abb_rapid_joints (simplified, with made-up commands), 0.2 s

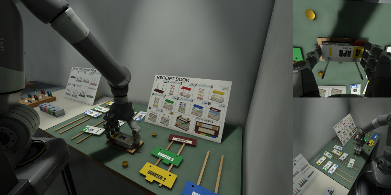R joints 66 6 14 136 -13 45 -125, 277 -278 48, 1 1 -100, 47 88 2, 121, tips 0 -73 177, 30 72 178, 0 72 178, -30 72 178. Torso joints 623. Base. Camera -286 -435 449, 93 7 -35, 7 -100 -3
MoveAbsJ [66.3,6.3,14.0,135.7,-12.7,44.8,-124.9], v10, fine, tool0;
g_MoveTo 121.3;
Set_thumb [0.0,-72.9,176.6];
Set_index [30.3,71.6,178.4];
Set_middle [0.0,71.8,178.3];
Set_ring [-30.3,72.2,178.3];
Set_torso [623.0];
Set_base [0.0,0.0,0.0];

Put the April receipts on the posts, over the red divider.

g_MoveTo 142.8;
Set_thumb [0.0,-88.9,176.6];
Set_index [30.3,108.6,168.4];
Set_middle [0.0,84.8,179.3];
Set_ring [-30.3,110.2,167.3];
Set_base [0.1,0.0,0.0];
